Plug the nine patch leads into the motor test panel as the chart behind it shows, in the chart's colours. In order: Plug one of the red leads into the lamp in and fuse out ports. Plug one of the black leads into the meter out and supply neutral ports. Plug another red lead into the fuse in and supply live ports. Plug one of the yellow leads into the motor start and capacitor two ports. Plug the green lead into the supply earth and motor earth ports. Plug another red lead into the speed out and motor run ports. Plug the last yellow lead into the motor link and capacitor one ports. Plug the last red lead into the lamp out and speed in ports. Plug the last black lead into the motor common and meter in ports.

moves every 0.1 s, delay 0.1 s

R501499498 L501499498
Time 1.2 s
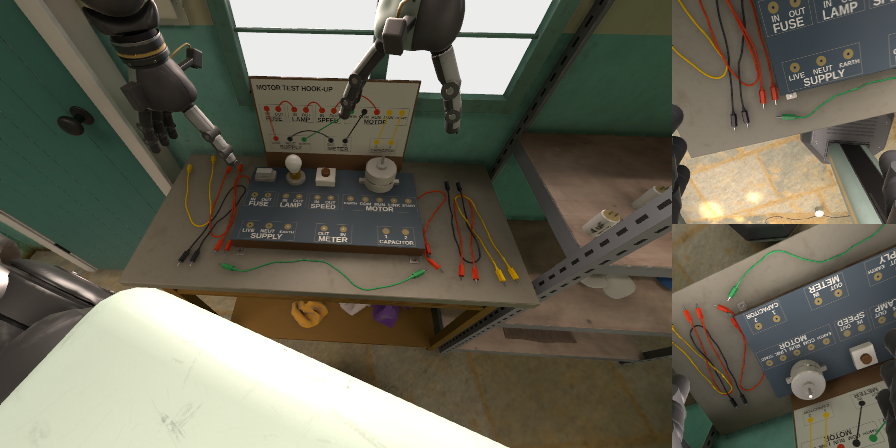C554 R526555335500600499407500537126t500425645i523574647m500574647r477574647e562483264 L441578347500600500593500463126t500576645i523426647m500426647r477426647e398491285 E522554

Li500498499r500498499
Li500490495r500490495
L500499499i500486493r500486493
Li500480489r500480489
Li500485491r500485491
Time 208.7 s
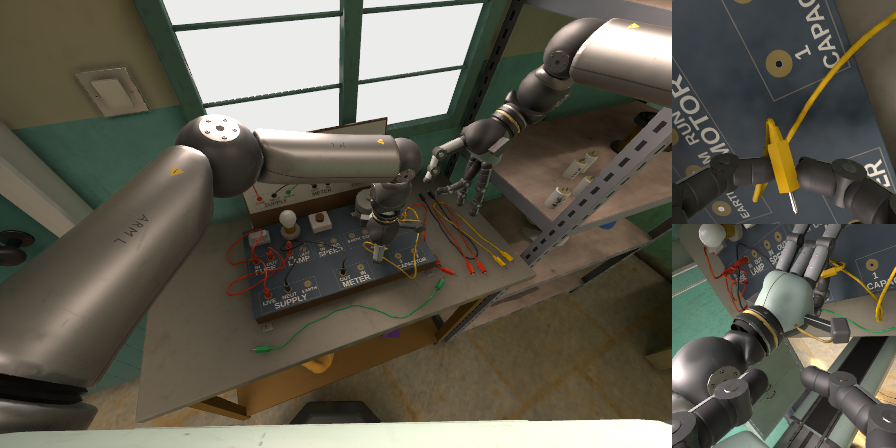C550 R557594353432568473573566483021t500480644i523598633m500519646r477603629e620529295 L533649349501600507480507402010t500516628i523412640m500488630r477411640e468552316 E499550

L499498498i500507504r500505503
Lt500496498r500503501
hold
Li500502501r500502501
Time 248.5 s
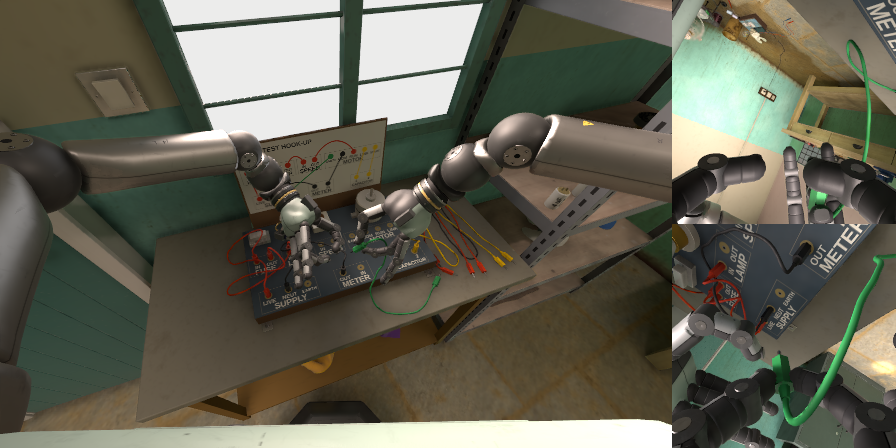C550 R517614328436576487564544437005t500487644i523579645m500510645r477578645e628547291 L501621324564546438553533578022t500521629i523404635m500481631r477399631e409555311 E499550

R451507501498504481500e432478547 L446499480
R453515500498504481500 L448498478
R457523500499504480500 L449498477
R466530500500504481500 L451497477e475482478
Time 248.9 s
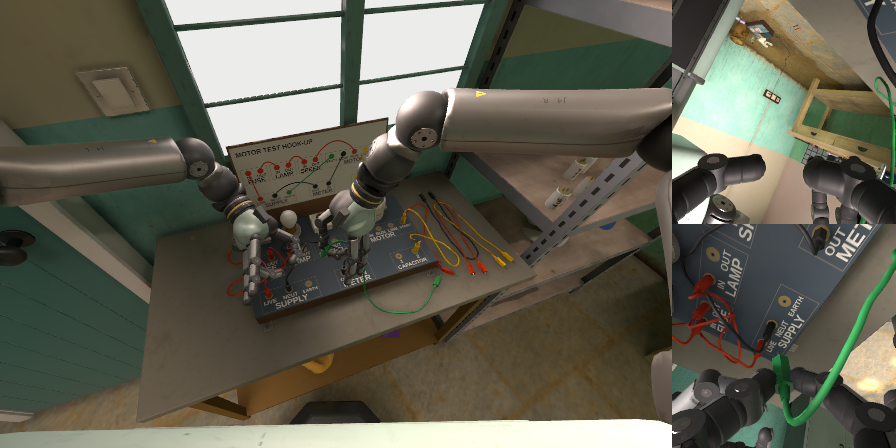C550 R498619328459590487570522432005t500487644i523579645m500510645r477578645e602539310 L479621316564545438553533579022t500521629i523404635m500481631r477399631e393550301 E499550

R475536499500504482500 L451497477
R485536499500505482500 L453497477
R492531499501504483500 L457498478500501500500e483494481
R497527499501502489500 L461497479e485501483
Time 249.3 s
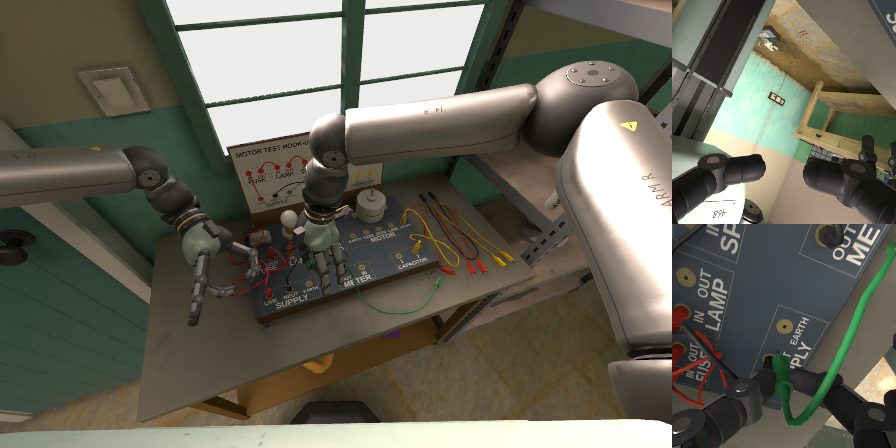C550 R489636328488599488569500428005t500487644i523579645m500510645r477578645e566540319 L455620305564545438553532579022t500521629i523404635m500481631r477399631e380543287 E499550

R500521499500501496500 L467497482e489500487
R502511500 L475497486
R502503499 L482498489
L490499494
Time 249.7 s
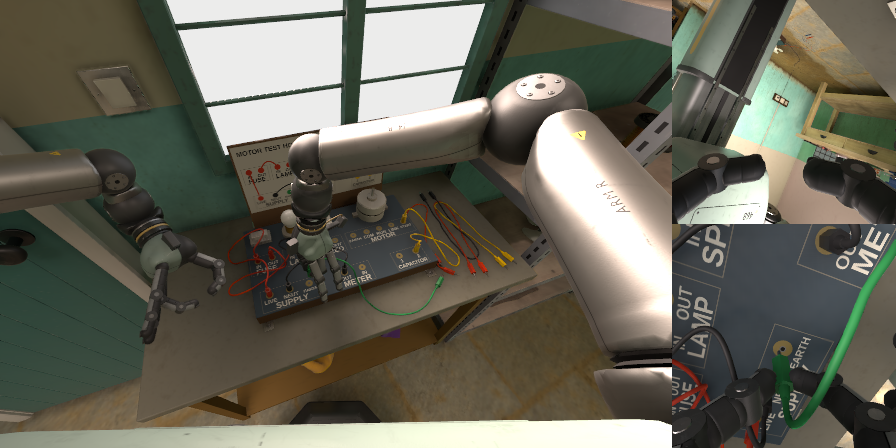C550 R488642328491599488568497427005t500487644i523579645m500510645r477578645e563542320 L444619300564545438553533578022t500521629i523404635m500481631r477399631e376543281 E499550

L496499497
hold
L502499499500500500500
hold
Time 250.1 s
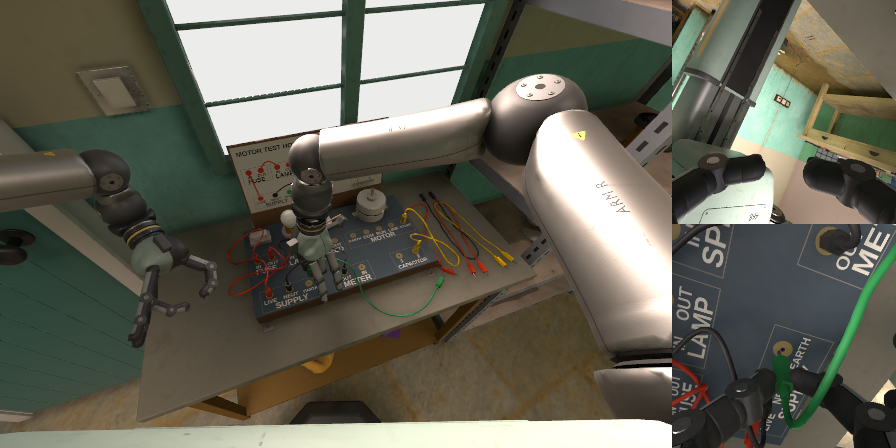C550 R488642328491599488568497427005t500487644i523579645m500510645r477578645e563542320 L441619299564545438553533578022t500521629i523404635m500481631r477399631e375542281 E499550

hold
L501500499
hold
R502499499
hold
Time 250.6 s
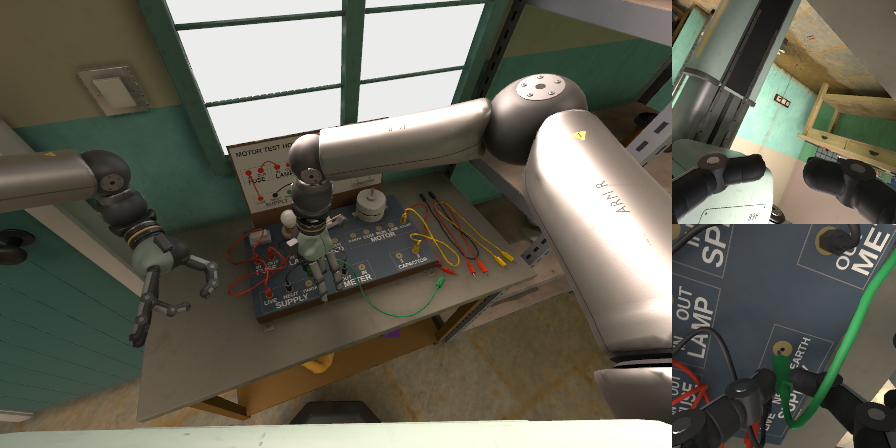C550 R488642328491599488568497427005t500487644i523579645m500510645r477578645e563542320 L441619299564545438553533578022t500521629i523404635m500481631r477399631e375542281 E499550

R502499499
hold
hold
hold
R499502498498500500500
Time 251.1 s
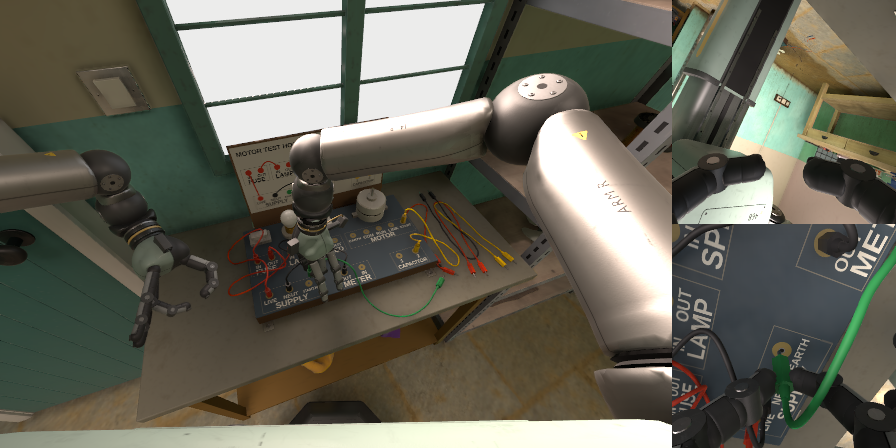C550 R489642328491599488568497427005t500487644i523579645m500510645r477578645e563542320 L441619299564545438553533578022t500521629i523404635m500481631r477399631e375542281 E499550

R498504497496500499500
R498505497496500498500
R497505497496500499500
hold
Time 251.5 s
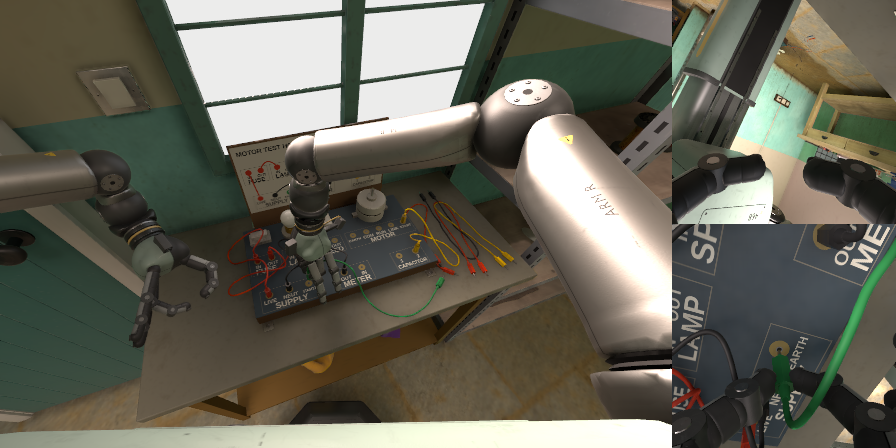C550 R488644328493598483568492427005t500487644i523579645m500510645r477578645e560544320 L441619299564545438553533578022t500521629i523404635m500481631r477399631e375542281 E499550

R501500498499500500500
hold
hold
R500503499
R500506499
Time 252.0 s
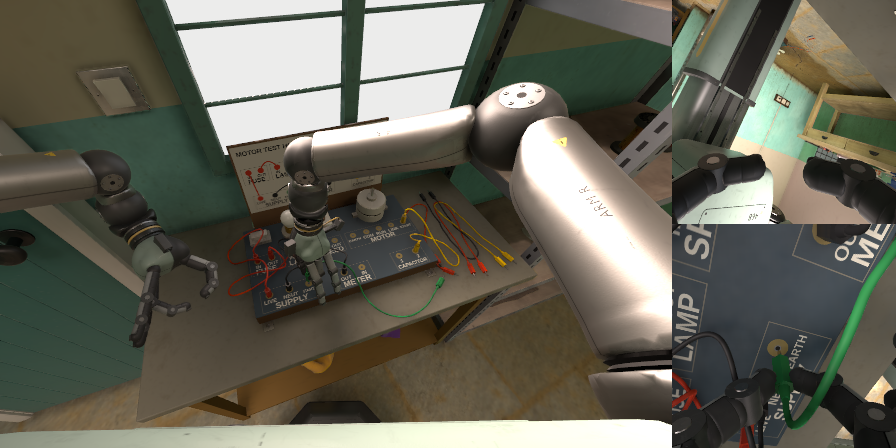C550 R487644327493598481568491427005t500487644i523579645m500510645r477578645e559545320 L442619299564545438553533578022t500521629i523404635m500481631r477399631e375542281 E499550

R501507499
R501506499
R501506499
R501508499
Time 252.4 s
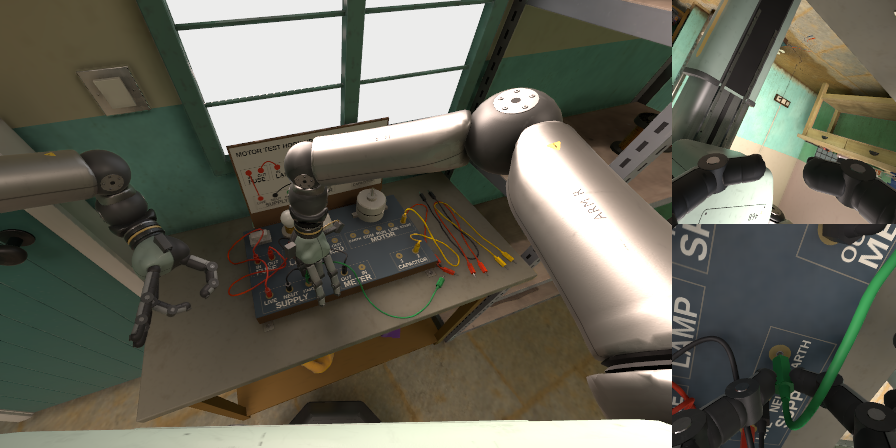C550 R487647327493598481568491427005t500487644i523579645m500510645r477578645e559546320 L441619299564545438553533578022t500521629i523404635m500481631r477399631e375542281 E499550

R501510499
R502510499
R502511498
R502513498
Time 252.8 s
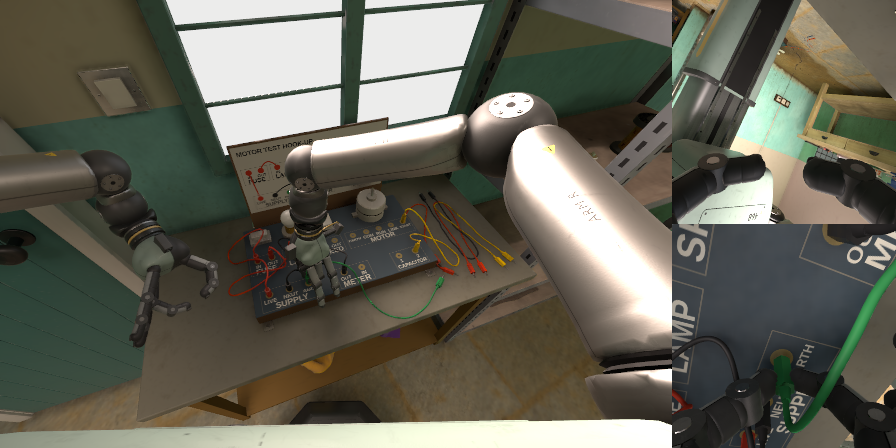C550 R487649328492598481568491427005t500488643i523579645m500511645r477578645e558548321 L441619299564545438553533578022t500521629i523404635m500481631r477399631e375542281 E499550

L501499500
hold
hold
R502505498t500522488i500502499m500465478r500502499
R502502498t500510495i500511494m500480490r500512494
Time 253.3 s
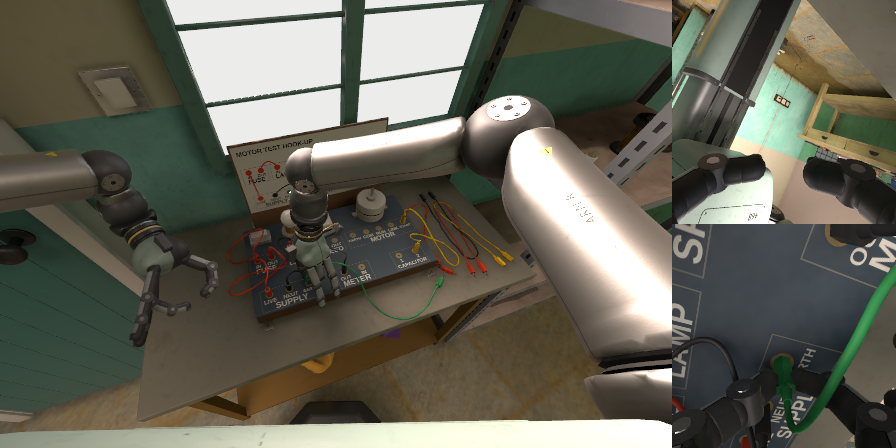C550 R487650328492598481568491427005t500488643i523579645m500511645r477578645e558548321 L441619299564545438553533578022t500521629i523404635m500481631r477399631e375542282 E499550

R502502498t500496500i500515491m500500499r500514492
Rt500492502i500519487m500508502r500521486
Rt500491502i500515488m500509502
R501499499t500492502i500510492m500509502r500511491
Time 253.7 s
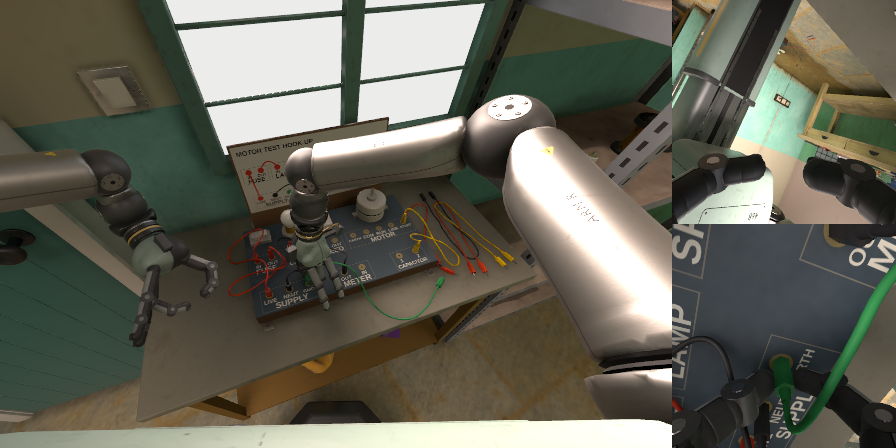C550 R487650327493598481568491427016t500482644i523598633m500517646r477598633e558548320 L442619299564545438553533578022t500521629i523404635m500481631r477399631e375542281 E499550

R501489499t500493501m500503500r500504496
R501478499t500495501
R501468499m500499500r500503497
R500462498
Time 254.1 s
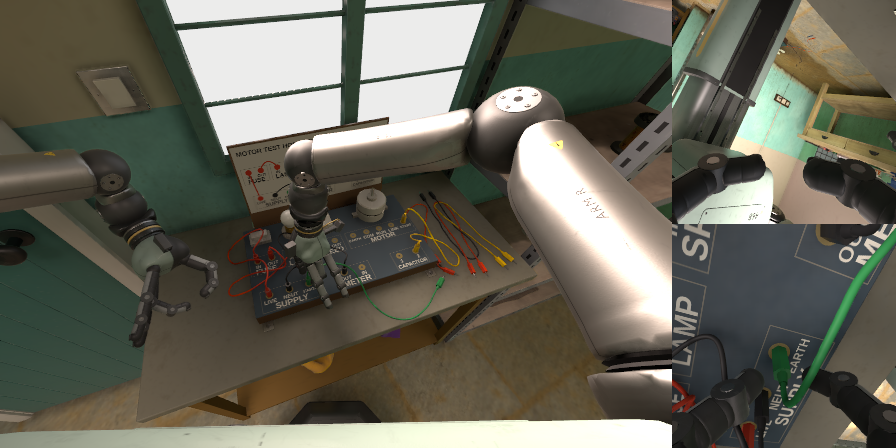C550 R487644327493598481568491427025t500477645i523603629m500520646r477599632e559546320 L442619299564545438553533578022t500521629i523404635m500481631r477399631e375542281 E499550

R500457499t500500501r500504496e501472496
R501455499t500502500r500504496e499468494
R501456499t500503500e499466492
R501464498t500503499e498471492
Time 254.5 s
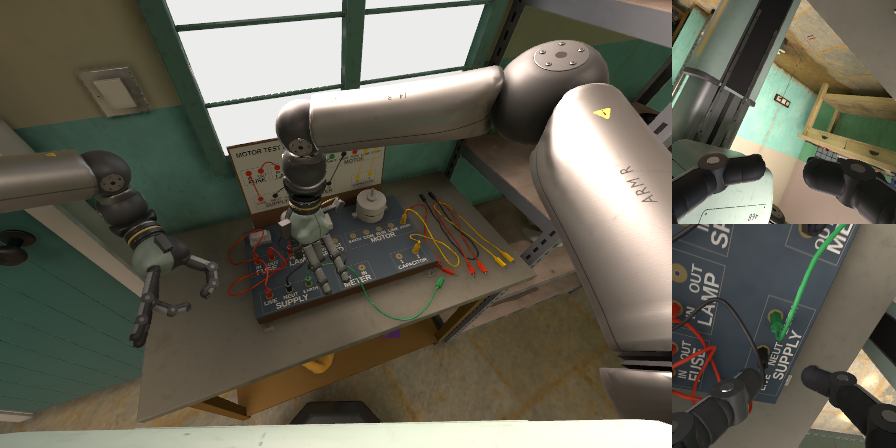C550 R487624327493598481568491427024t500477646i523603629m500519647r477599632e561531317 L441619299564545438553533578022t500521629i523404635m500481631r477399631e375542281 E499550

R501470499
R501477499
R501487499
hold
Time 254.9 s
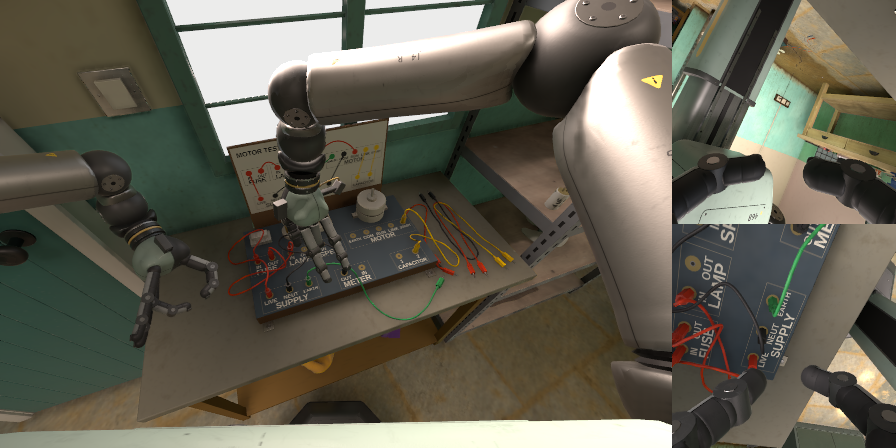C550 R487614327493598481568491427023t500479645i523603629m500519647r477599632e561524315 L442619299564545438553533578022t500521629i523404635m500481631r477399631e375542281 E499550

hold
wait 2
Rt500498501m500502501
Rt500484505m500515504
Rt500468505m500535504
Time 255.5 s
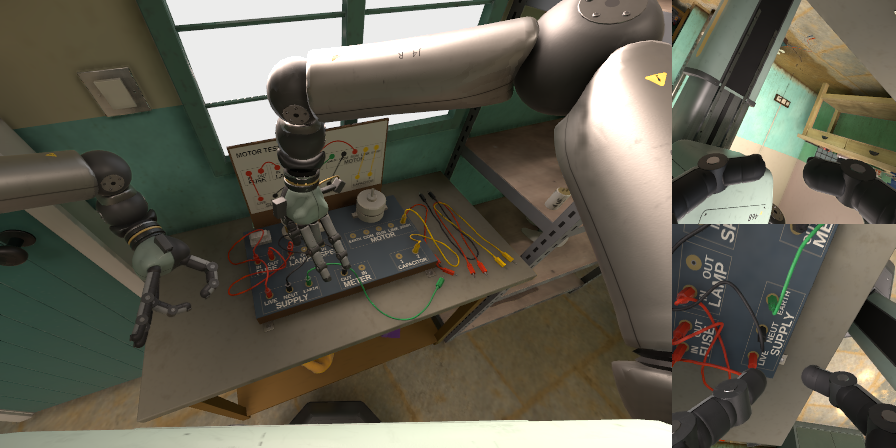C550 R487614327493598481568491427029t500476646i523603629m500523648r477599632e561524315 L442619299564545438553533578022t500521629i523404635m500481631r477399631e375542281 E499550

Rt500453501m500546500r500503498
Rt500458496m500540496
Rt500471494m500524495r500503497
hold
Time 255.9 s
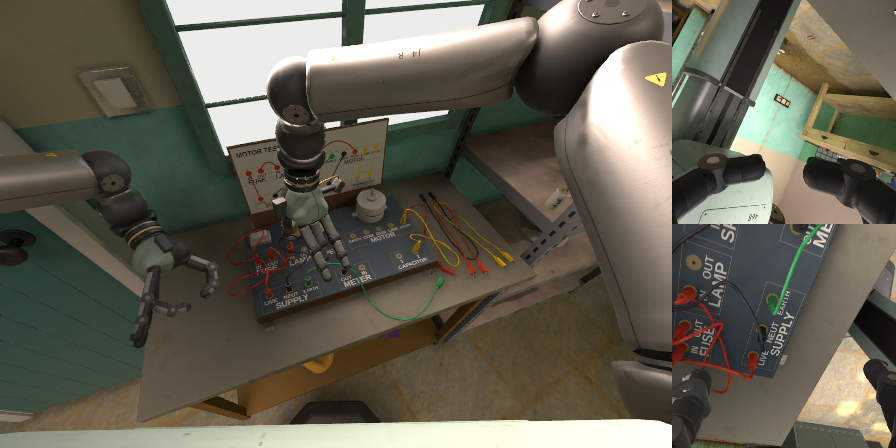C550 R487614327493598481568491427121t500431648i523603629m500570648r477602630e561524315 L442619299564545438553533578022t500521629i523404635m500481631r477399631e375542281 E499550

Rr500501499
hold
Lt500502503i500497498m500498502
Lt500513512m500486511
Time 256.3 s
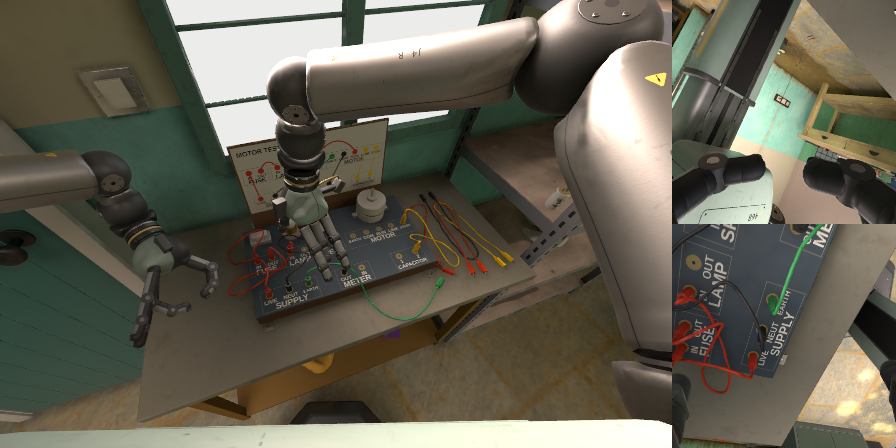C550 R487614327493598481568491427126t500425645i523603629m500573647r477603629e561524315 L442619299564545438553533578022t500521629i523404635m500481631r477399631e375542281 E499550

Lt500531518i500494495m500466517
Lt500545514m500458513
Lt500542506i500496496m500463505
Li500498498m500475499
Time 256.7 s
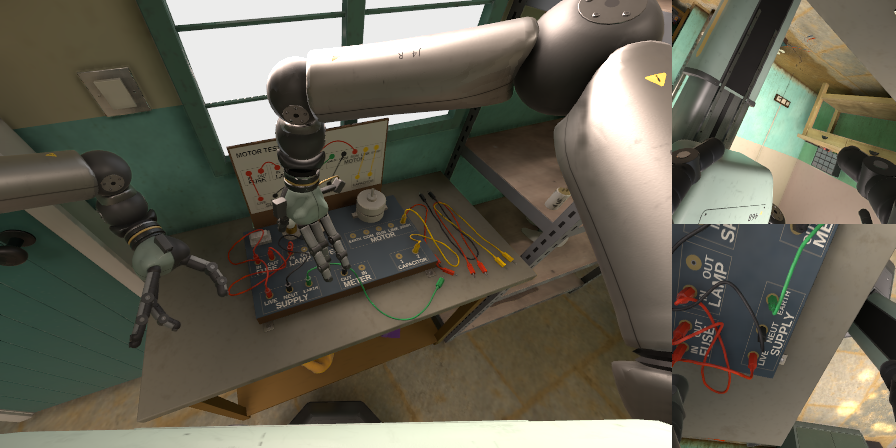C550 R487614327493598481568491427126t500424645i523603629m500573647r477603629e561524315 L442619299564545438553533578092t500554648i523399631m500445648r477399631e375542281 E499550

Lt500514497
Li500497497m500494499
hold
R502497499 L501497499
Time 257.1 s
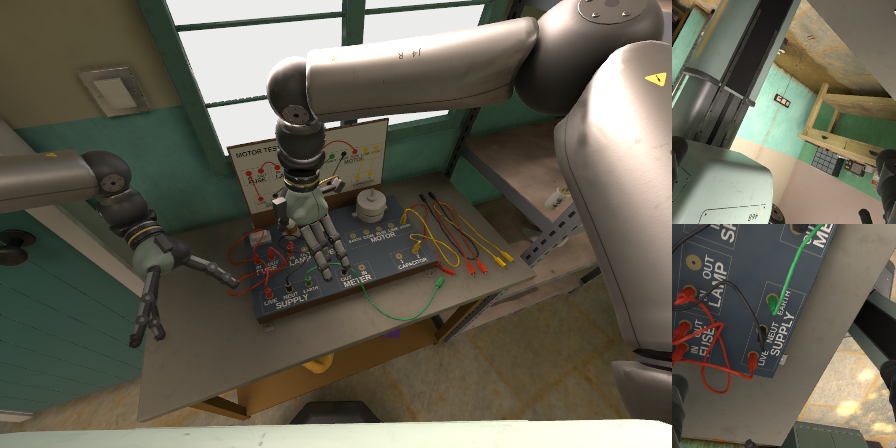C550 R487614327493598481568491427126t500424645i523603629m500573647r477603629e561524315 L442619299564545438553533578126t500574646i523400631m500426647r477399631e375542281 E499550

R502491499e498492500 L501491499e502492503
R501485499e497485500 L501484498e502485503
R501483498e497484500 L502483498t500501500e502483503
R501490498e497491501 L502490498e502489503
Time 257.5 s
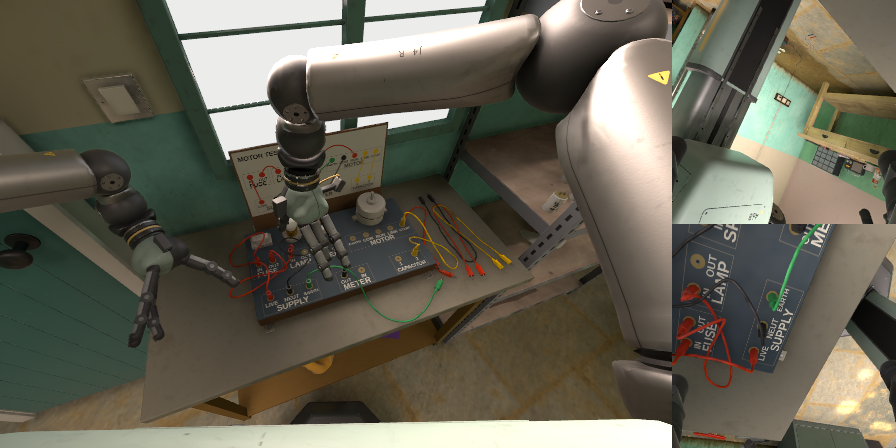C550 R487614327493598481568491427126t500424645i523603629m500573647r477603629e561524315 L441619299564545438553533578126t500575645i523400631m500426647r477399631e375543281 E499550

R501496499 L501496499
hold
hold
hold
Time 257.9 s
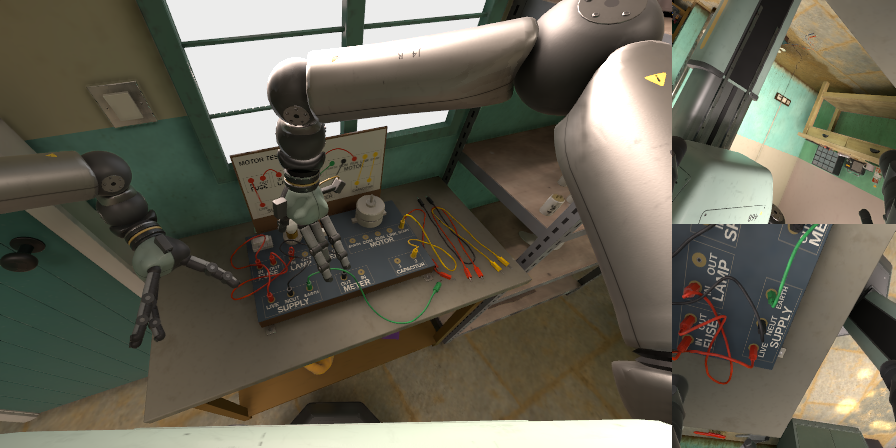C550 R487615327493598481568491427126t500424645i523603629m500573647r477603629e561524315 L441620299564545438553533578126t500576645i523400631m500426647r477399631e375542281 E499550

hold
B500499495
B499497482
B498493465
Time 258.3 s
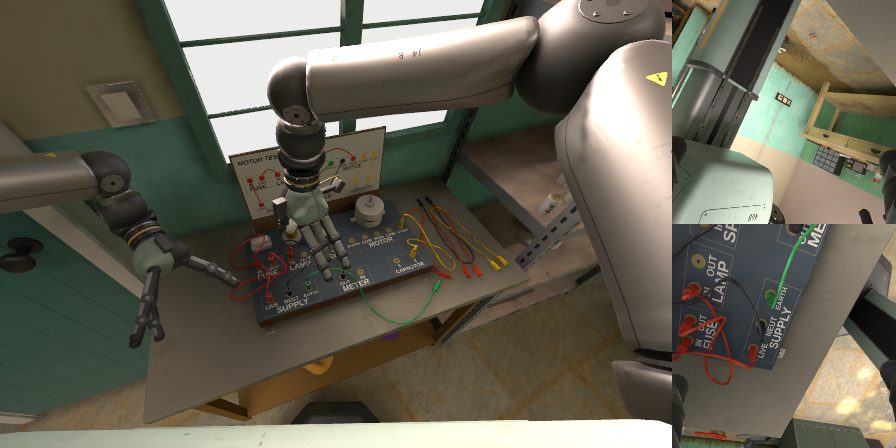C550 R487614327493598481568491427126t500424645i523603629m500573647r477603629e561524316 L442619299564545438553533578126t500576645i523400631m500426647r477399631e375542280 E499550

B496490450
B496488440
B496487436
B496488441
